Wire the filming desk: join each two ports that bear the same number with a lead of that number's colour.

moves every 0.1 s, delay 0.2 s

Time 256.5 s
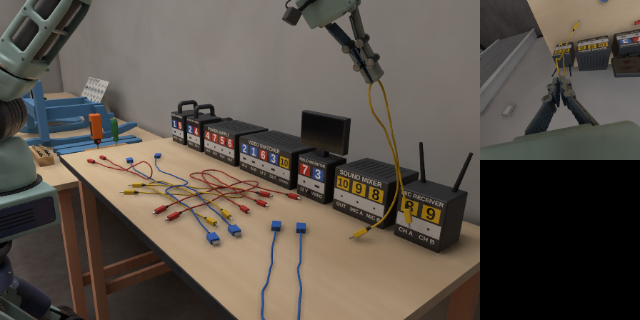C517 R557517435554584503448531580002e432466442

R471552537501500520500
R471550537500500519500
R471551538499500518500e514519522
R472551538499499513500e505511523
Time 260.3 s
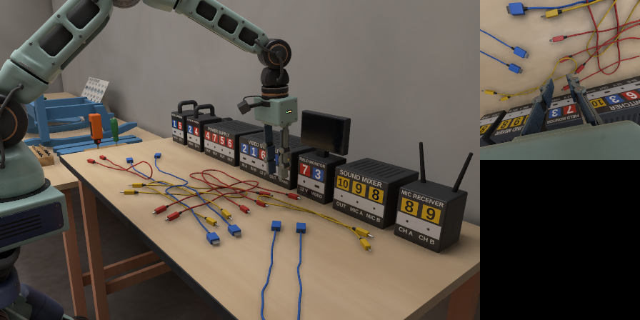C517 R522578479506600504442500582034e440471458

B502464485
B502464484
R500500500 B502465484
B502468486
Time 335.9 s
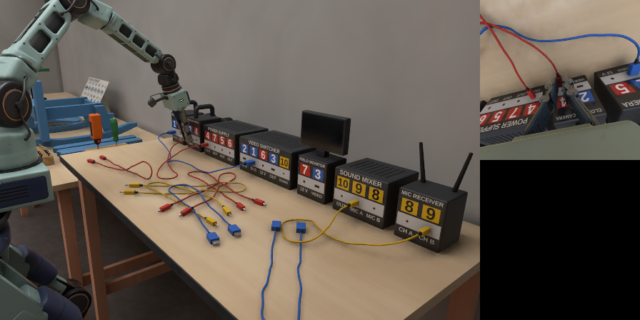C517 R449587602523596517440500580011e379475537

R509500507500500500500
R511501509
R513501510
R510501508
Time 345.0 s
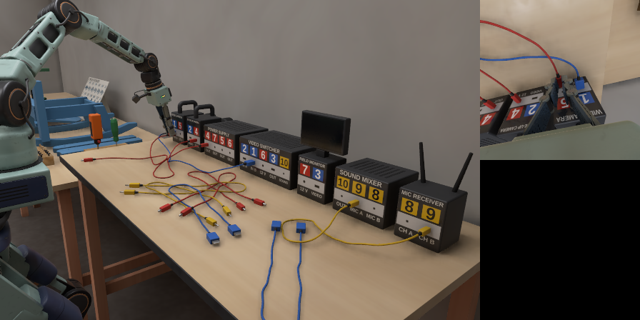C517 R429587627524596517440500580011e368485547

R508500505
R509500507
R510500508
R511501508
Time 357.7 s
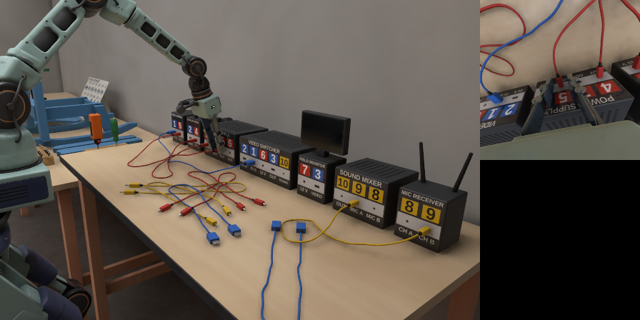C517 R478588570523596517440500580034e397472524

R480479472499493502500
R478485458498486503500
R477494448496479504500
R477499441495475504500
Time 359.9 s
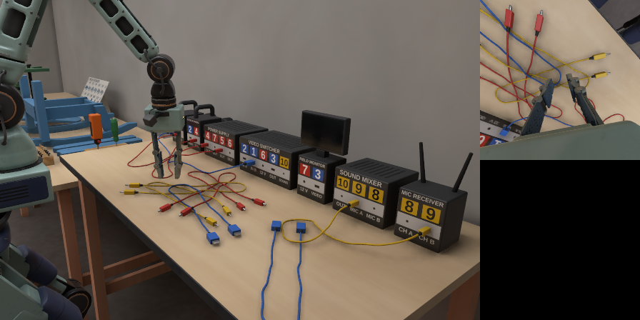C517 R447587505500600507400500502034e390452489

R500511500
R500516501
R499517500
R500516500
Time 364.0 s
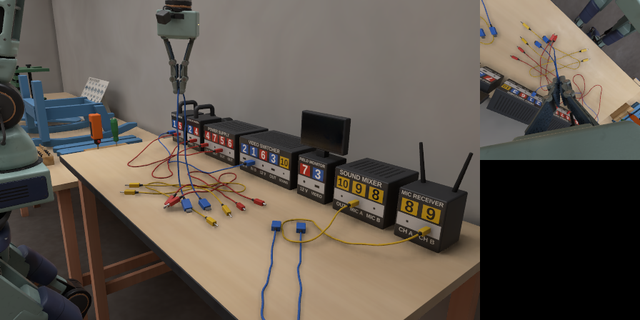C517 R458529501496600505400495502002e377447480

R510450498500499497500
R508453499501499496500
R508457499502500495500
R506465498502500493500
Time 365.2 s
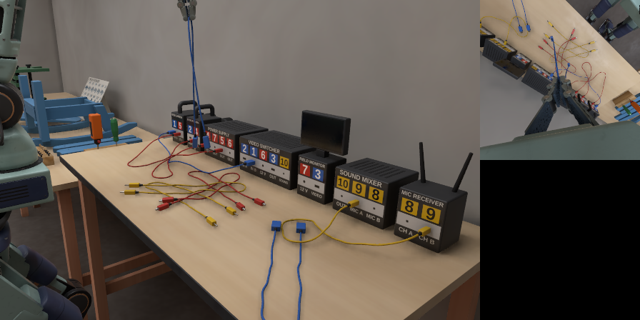C517 R467484499512599510401512502002e378447479

hold
hold
hold
hold
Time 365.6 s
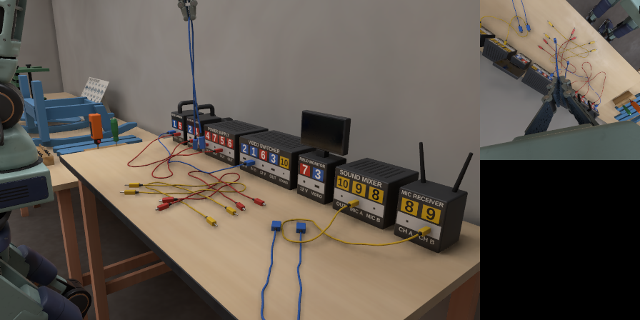C517 R467484500512599510401512502002e378447479

hold
hold
hold
hold
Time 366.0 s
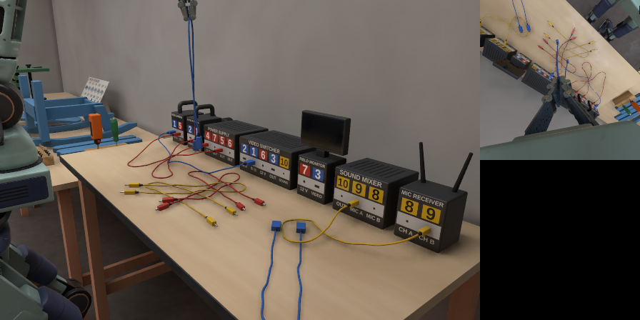C517 R467484500512599510401512502002e378447479

hold
hold
hold
hold
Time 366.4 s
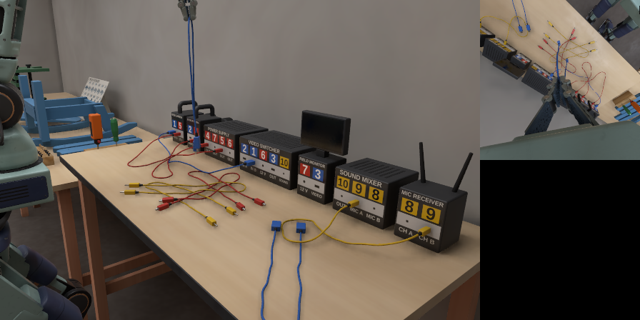C517 R467484500512599510401512502002e378447479

hold
hold
hold
hold
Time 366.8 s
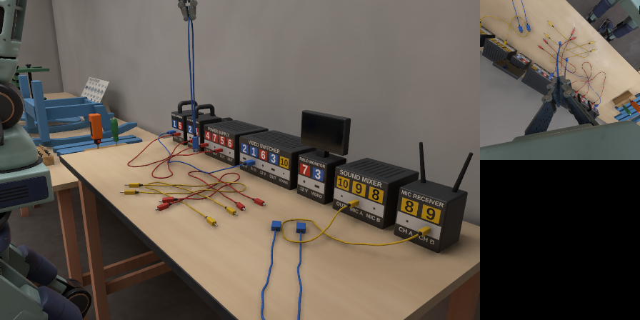C517 R467484500512599510401512502002e378447479

hold
hold
hold
hold
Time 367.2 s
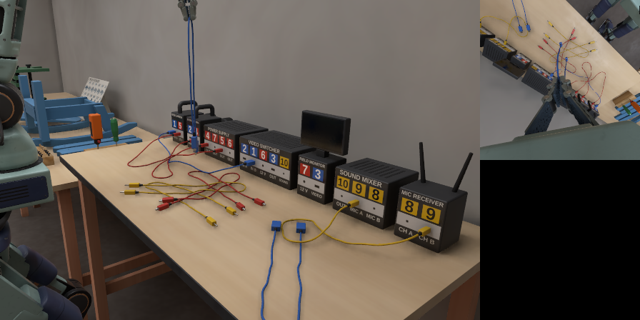C517 R467484500512599510401512502002e378447479

hold
hold
hold
hold
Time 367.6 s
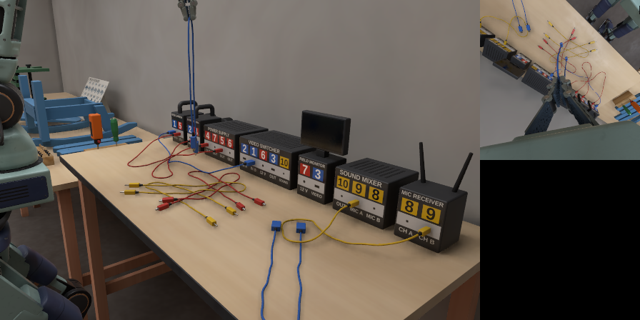C517 R467484500512599510401512502002e378447479

hold
hold
hold
hold
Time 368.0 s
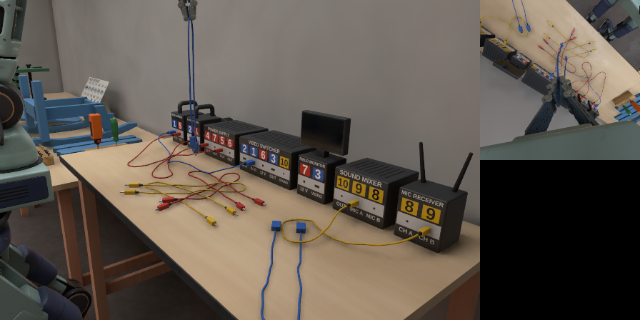C517 R467484500512599510401512502002e378447479

hold
R498500502
R495500504
R491500508500501500500
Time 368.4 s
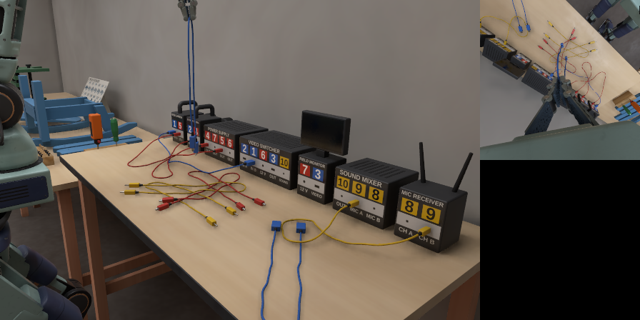C517 R467484500512599510401512502002e378447479

R487500513501502501500
R481500518501502502500
R477499522501502503500
R472499527500503503500
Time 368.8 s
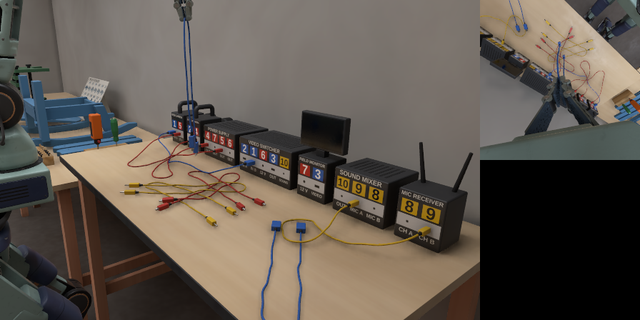C517 R464485503512599510401512503002e375446479

R467500532500504503500
R461500537500504503500
R457500541501504504500
R453500546501505504500
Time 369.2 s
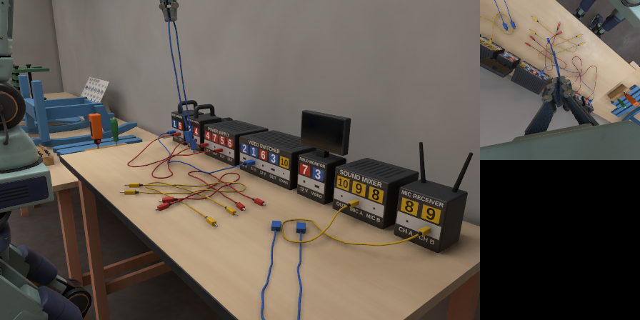C517 R452485515509599510401508508002e369445478

R449500550501506503500
R447500552501506503500
R446500553501506503500
R445500554501506502500
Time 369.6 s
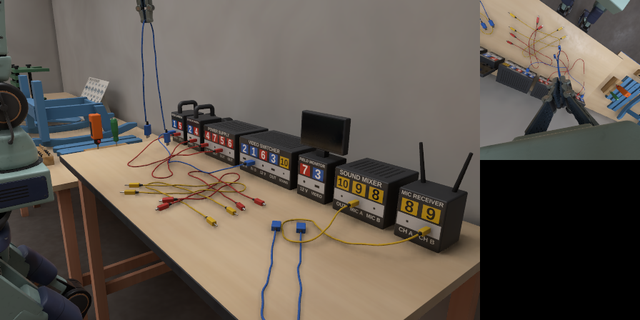C517 R431485535505599509401504516002e363445476

R445499554501506501500
R447500553502506501500
R450500551503506502500
R453500547504505502500
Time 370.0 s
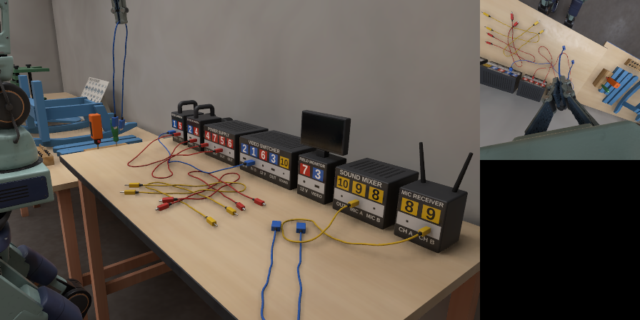C517 R410484555504599509403502523002e362445480

R457501543503505501500
R463504538502504501500
R468508534501504501500
R473517528499503502500
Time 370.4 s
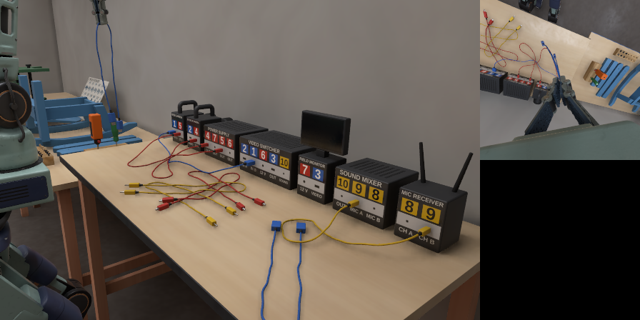C517 R385485578504599512405500533002e364447490

R478527522498502502500
R489538516498502501500
R501546508499502500500
R520550497
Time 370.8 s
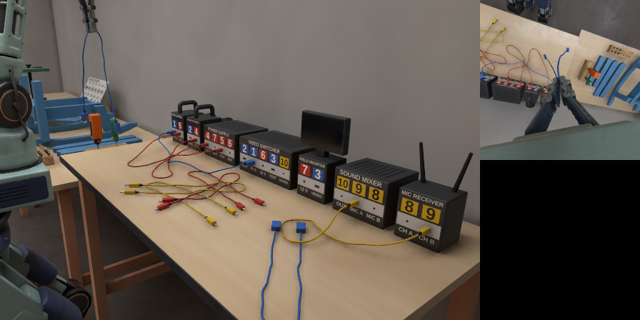C517 R373492591503599510407499537002e365449500

R536552488
R545553483500500500500
R546552482499500500500
R545552481
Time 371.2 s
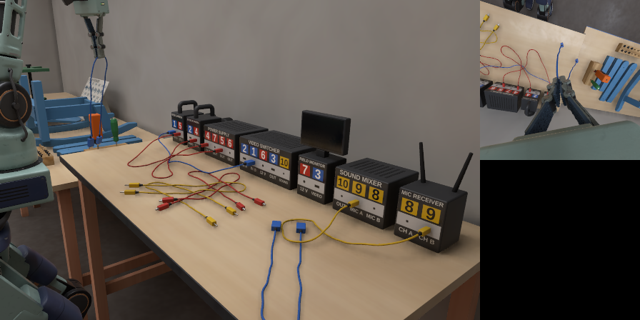C517 R380514591503600509408499539002e366449497

R545553481
R546553481499500499500e510503507
R545553481
R545553482499500500500
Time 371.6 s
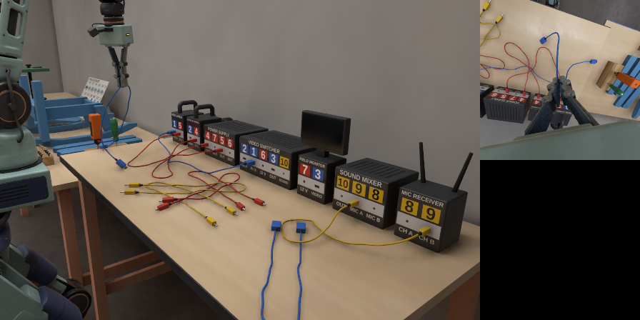C517 R400538582503600508408499539002e370449496

R546553481
R546553482
R546554481
R545552481
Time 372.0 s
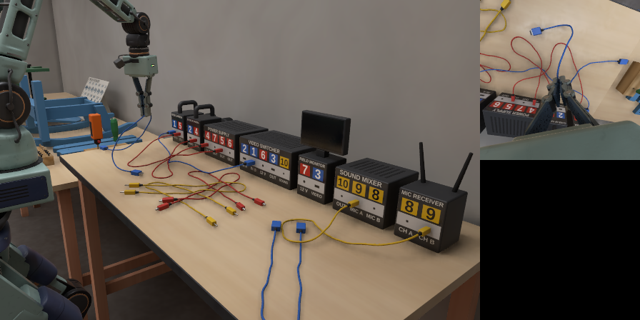C517 R420561574502600507408499539002e378452502

R542549482500500499500
R536543485
R529534488
R519522492
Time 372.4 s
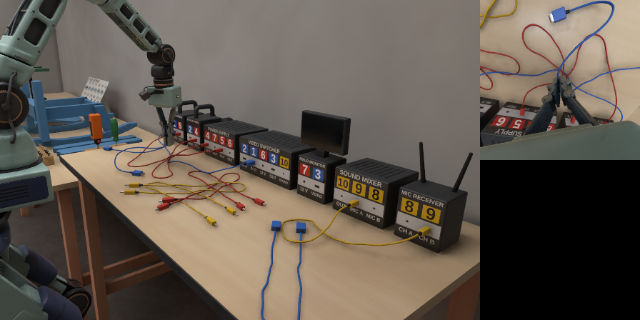C517 R439584566502600506408499539002e393460508

R512513495500500499532
R505505498
hold
hold
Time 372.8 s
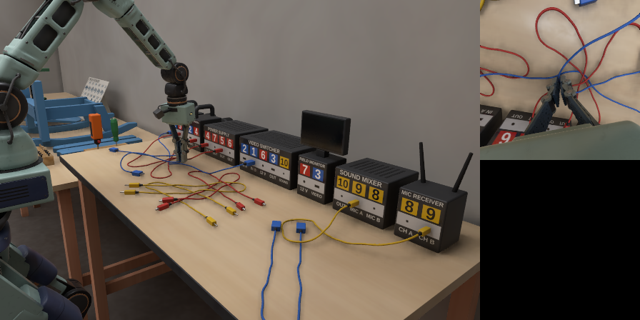C517 R448595562502600507408500539004e401466511

R500500501
hold
hold
hold
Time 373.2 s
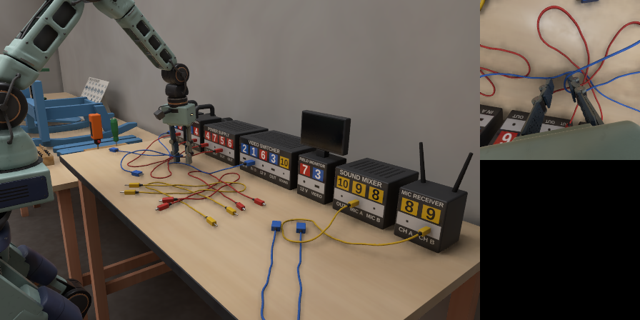C517 R449595562503600506408500539034e401466511

hold
R500491500
R499480500
R494469503501497500500
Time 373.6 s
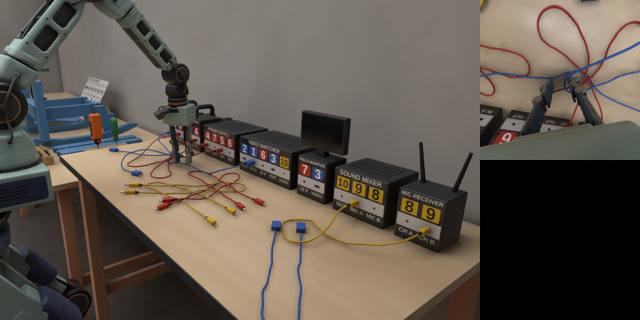C517 R449595562503600506408500539034e401466511

R486464508501492500500
R473470517502485499500
R461482526504478499500
R454493530504474500500
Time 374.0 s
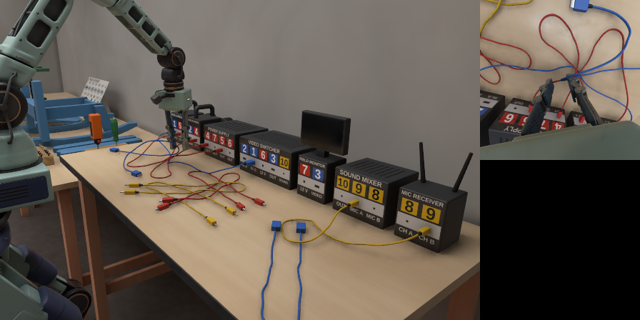C517 R445581564503600508405500531034e396461507

R451498532504472500500
R450500532505471501500
R449499532505471502500
R450499532505471502500
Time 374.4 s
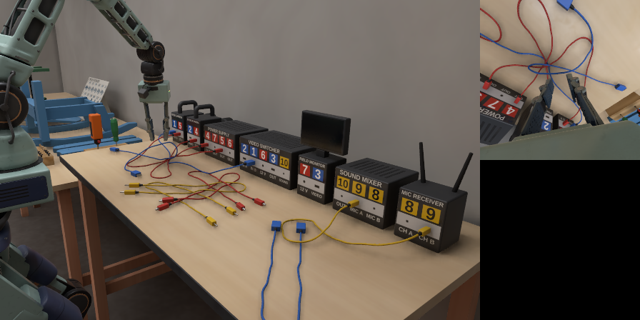C517 R424578577499599515400500491034e390457505

R450499532505472502500
R449500532505471503500
R450499531504471504500
R451499531504472504500
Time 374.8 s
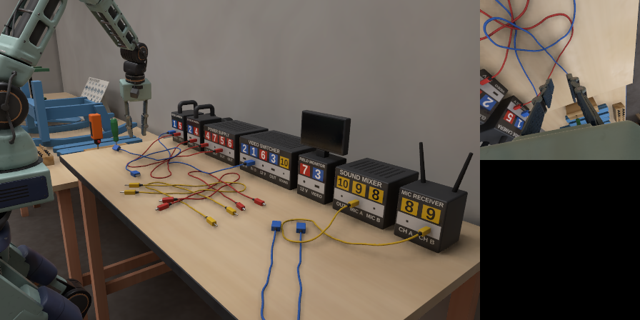C517 R402578591489598519414500450034e390458508

R455501528504475504500
R466508521503481503500
R479516513502488502500
R491519506501495501500
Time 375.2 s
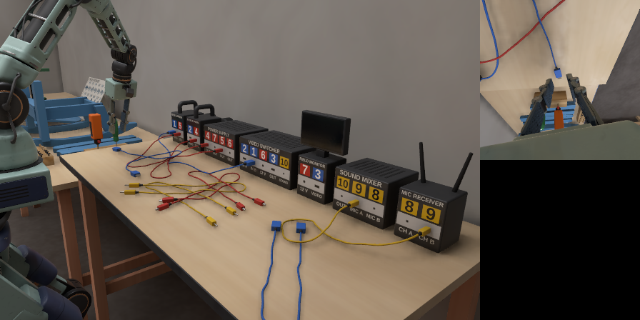C517 R381578604477596517441500420034e393464516

R498518502
R501511500
R501506500
hold
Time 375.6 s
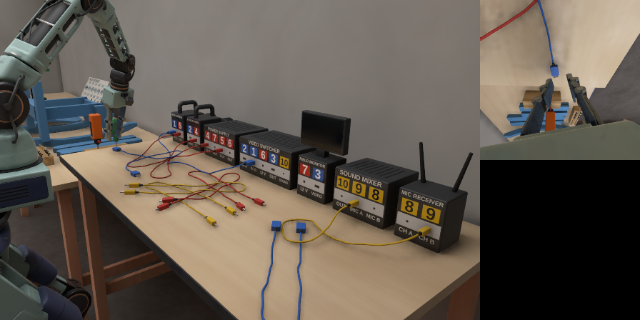C517 R378585606474595516447500415034e395469522

hold
hold
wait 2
R503508502500506501500
R506517505501512501500
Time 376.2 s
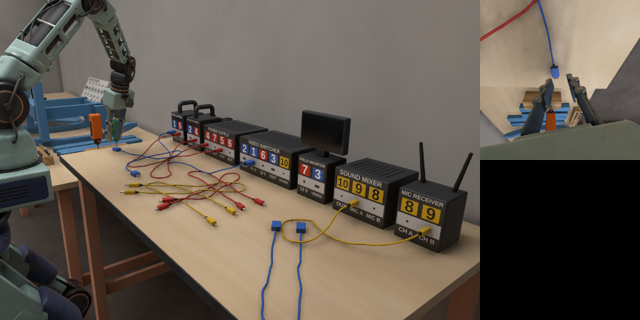C517 R378586607474595517446500416034e395470523

R505522504501510501500
R501521502500505501500
R500515501500502500500
R500508501500501500466
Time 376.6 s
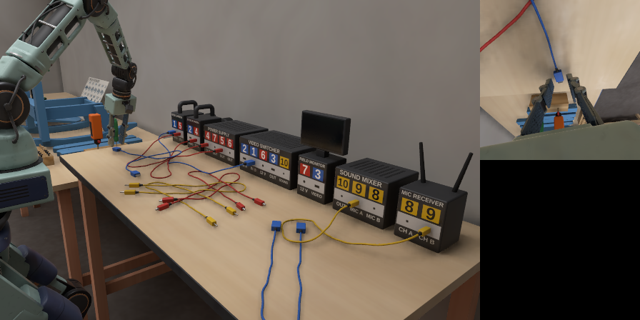C517 R379592608475595520437500422034e396472524

R500503500500500500500
hold
hold
R500500500
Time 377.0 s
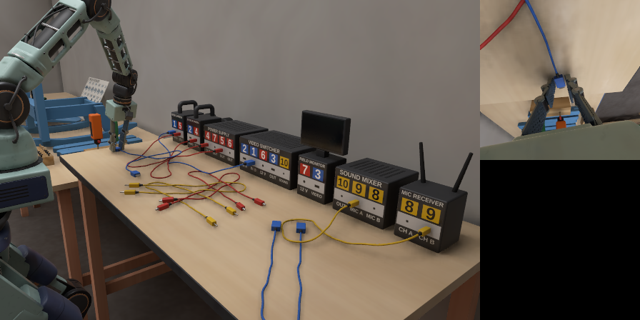C517 R379597608475595520435499424026e397474527

hold
hold
hold
R500491500
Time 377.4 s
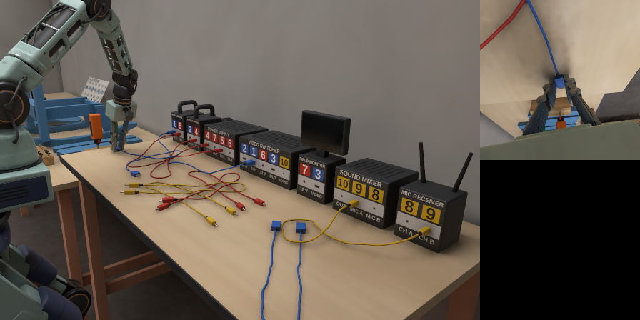C517 R380597608475595520436500424020e397474527

R501480500500501500500
R505468499500505500500
R512462500500511500500
R524467499500522500500
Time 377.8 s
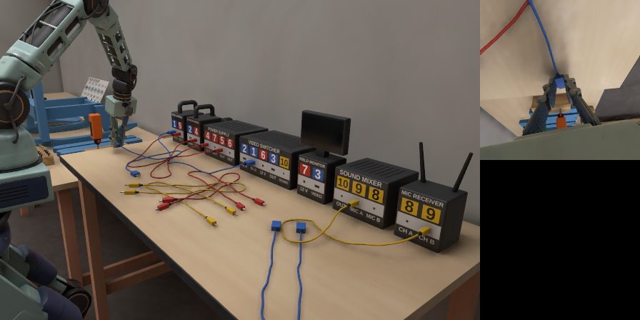C517 R380591608476595521434500425020e396472525

R536478499500533500500
R543490499499540500500
R546497500499542499500
R546500500499543499500
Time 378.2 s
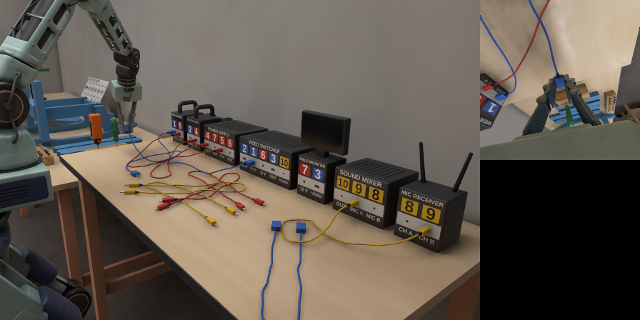C517 R393579608486595529410500456020e391463517

R547500499500543499500
R547499499500543499500
R546499499499543499500
R544500499499542500500
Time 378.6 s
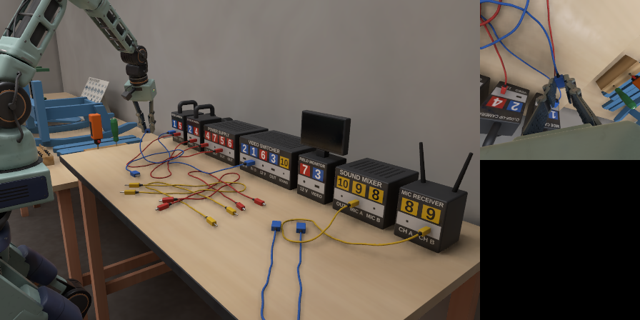C517 R413579607505595530402499519020e384462518

R542502500500539500500
R537510503500530499500
R530519507500519499500
R520521508500509499500
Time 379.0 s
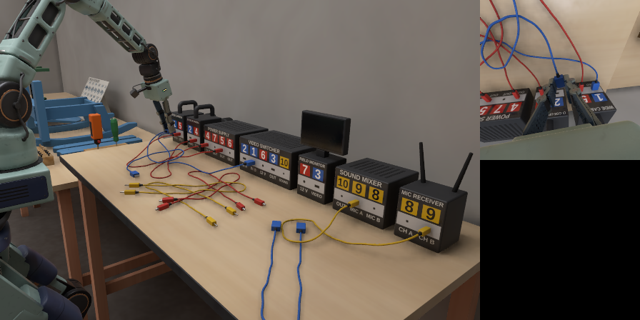C517 R432579607521596521430499571020e379466527

R512517507
R506509505
R504503503
hold
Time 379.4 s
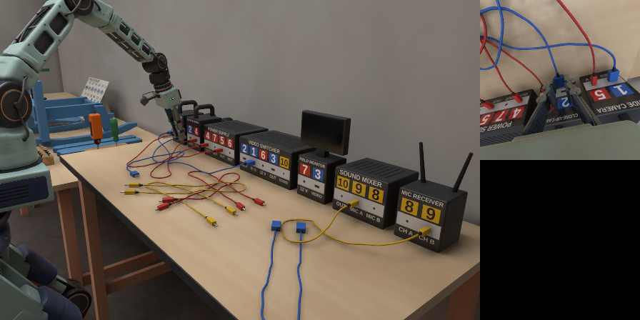C517 R440587610524595518439500580020e382474535

hold
hold
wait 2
R502501502500500501500
R504501504500501501500
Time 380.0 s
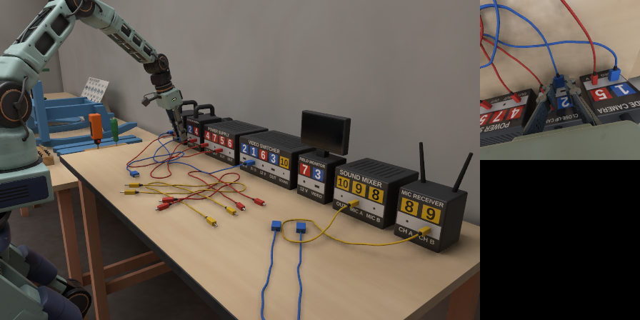C517 R441588611524595518439500579020e383475535

R506501504
R506500505
R508500506
R510500507
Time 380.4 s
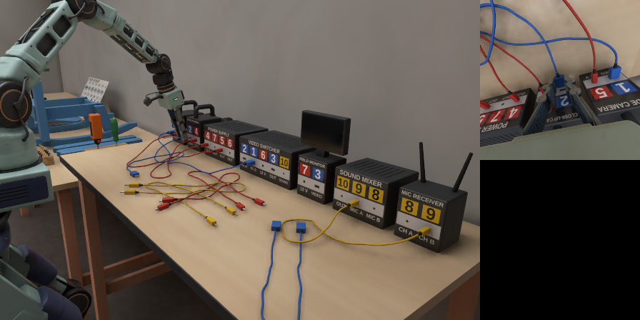C517 R442588612523596518440499580020e384477536

R511500508
R513500510
R512500510
R508500507
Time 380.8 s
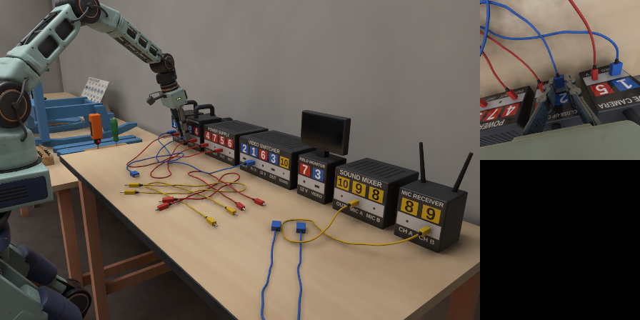C517 R444588614522596517440500580020e386479538

R503500503e495498500
R499500499e492494498
R498500499
R498500499
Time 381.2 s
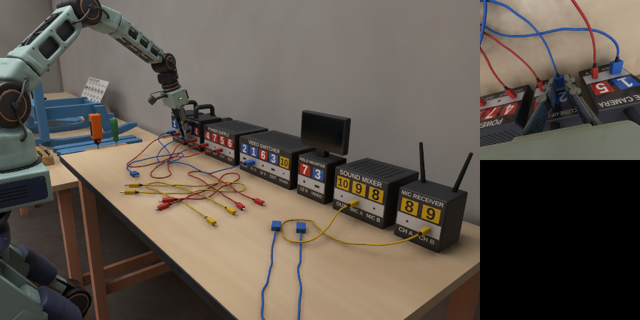C517 R445588614522596517440500580020e386480538

hold
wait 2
R498500499500500500514
hold
hold
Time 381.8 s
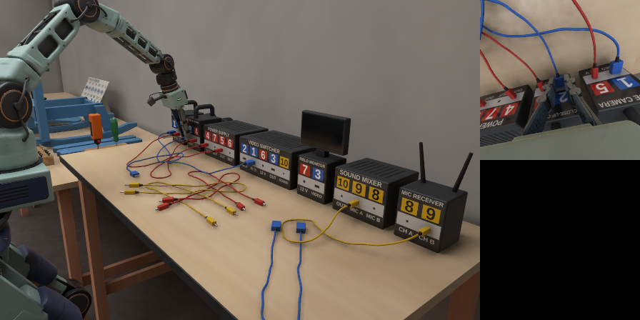C517 R445588614524595518440499580020e385479538

hold
hold
hold
hold
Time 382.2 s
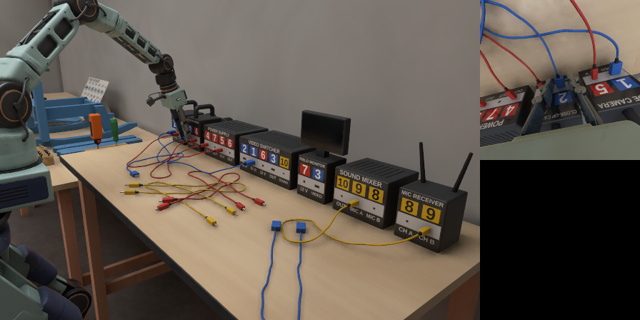C517 R445588614524595518440499580034e384478538

hold
R496493497
R491486492
R485479483500504500500
R481478474500510500500
R479484462499520500500
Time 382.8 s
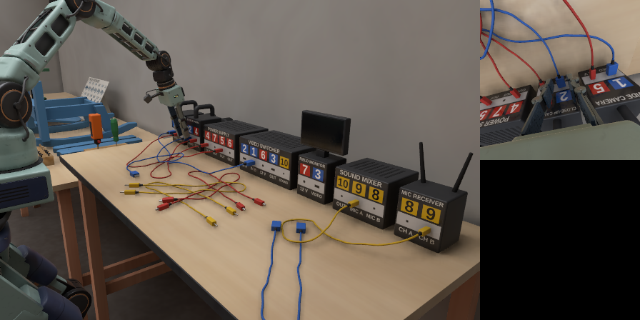C517 R442584611524595518441499580034e383476536

R479493451499529500500
R479498445500535500500
R479499441500538500500
R478499440499539500500
